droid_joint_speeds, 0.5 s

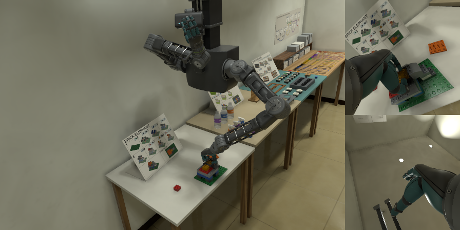R joints 126 -7 -97 94 -25 -96 -31, 396 160 1700, 11 -41 91, 63 73 25, 96, tips 15 -12 123, 21 106 124, 4 106 125, -13 107 122. L joints 46 64 -99 112 85 -26 -54, 295 183 848, 0 -1 -100, -3 100 -1, 17, tips 17 -23 107, 17 -65 109, 6 -45 62, -10 -43 55. Torso joints 501. Base. Camera 1350 999 1862, -62 -64 -44, -68 73 -11

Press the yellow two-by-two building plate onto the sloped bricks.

[0.00, 0.00, 0.00, 0.00, 0.00, 0.00, 0.00, 0.00, 0.000, 0.000, 0.000, 0.000, 0.000, 0.000, 0.000, 0.000, 0.000, 0.000, 0.000, 0.000, -0.02, -0.02, -0.01, -0.01, -0.04, 0.02, 0.04, 0.97, -0.003, 0.000, -0.001, 0.000, 0.000, 0.000, 0.000, 0.000, 0.000, 0.000, 0.000, 0.000, 0.000, 0.000, 0.000, 0.000]
